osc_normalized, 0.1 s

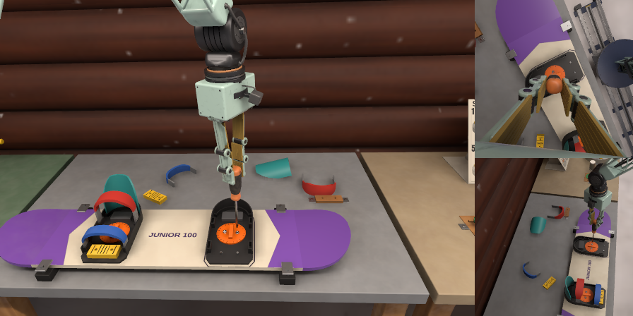R 620 -316 257, -4 -4 -100, -83 56 1, 32. Camera -93 -367 717, 86 5 -51, 4 -100 -3

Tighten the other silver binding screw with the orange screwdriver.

[-0.010, -0.001, -0.001, -0.002, 0.001, 0.249, 0.81]
